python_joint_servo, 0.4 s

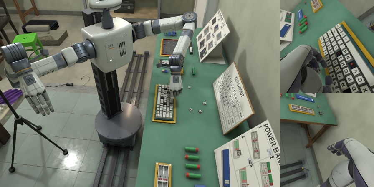R joints -44 84 91 104 92 -100 9, 382 -523 310, 0 0 -100, 100 0 0, 96, tips 15 -12 123, 21 106 124, 4 106 125, -13 107 122, -28 104 102. L joints 109 48 -121 117 72 -37 36, 515 122 46, 0 0 -100, -74 67 0, 9, tips 17 -30 106, 18 -65 107, 6 -44 71, -10 -40 64, -21 -39 58. Torso joints 601. Camera 1094 -559 896, -58 44 -68, 62 78 -2
right.servo_j([-0.770, 1.471, 1.588, 1.820, 1.598, -1.740, 0.151])
right.gripper.move(0.096)
right.move_thumb(0.015, -0.012, 0.123)
right.move_index(0.021, 0.106, 0.124)
right.move_middle(0.004, 0.106, 0.125)
right.move_ring(-0.013, 0.107, 0.122)
right.move_little(-0.028, 0.104, 0.102)
left.servo_j([1.902, 0.836, -2.112, 2.034, 1.261, -0.644, 0.635])
left.gripper.move(0.009)
left.move_thumb(0.017, -0.030, 0.106)
left.move_index(0.018, -0.065, 0.107)
left.move_middle(0.006, -0.044, 0.071)
left.move_ring(-0.010, -0.040, 0.064)
left.move_little(-0.021, -0.039, 0.058)
torso.move(0.601)

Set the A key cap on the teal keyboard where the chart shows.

right.servo_j([-0.771, 1.469, 1.587, 1.821, 1.598, -1.739, 0.150])
left.servo_j([1.843, 0.717, -2.094, 1.780, 1.150, -0.745, 0.982])
left.gripper.move(0.014)
left.move_thumb(0.017, -0.026, 0.106)
left.move_index(0.018, -0.067, 0.108)
left.move_middle(0.006, -0.043, 0.075)
left.move_ring(-0.010, -0.040, 0.066)
left.move_little(-0.021, -0.039, 0.059)
